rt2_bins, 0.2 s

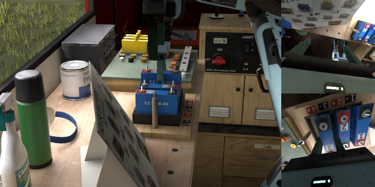R 412 -23 140, 1 0 -100, -1 100 0, 36. L 376 339 345, 0 0 -100, 0 -100 0, 110. Base. Camera 228 1389 669, 16 -91 -39, -99 -17 -2

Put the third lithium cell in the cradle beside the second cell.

0 128 128 114 128 128 128 255 128 128 128 128 128 128 0 128 128 128
